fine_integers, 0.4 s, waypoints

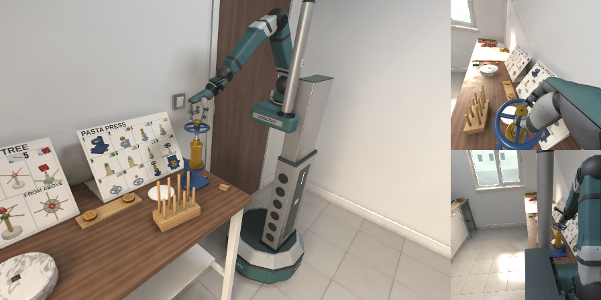R 125 587 1174, -36 33 -87, 67 74 0, 12, tips 16 28 125, 15 63 125, 6 45 63. Base. Camera -586 1224 1528, 58 -68 -45, -73 -68 8
12491,58695,117448,-9586,-24806,-2511,1154,1554,2754,12465,1538,6317,12546,629,4498,6299,0,0,0

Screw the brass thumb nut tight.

12683,58691,117456,-9636,-24782,-2497,2511,1599,1846,12466,1531,7432,12543,629,4348,6649,7,2,-7
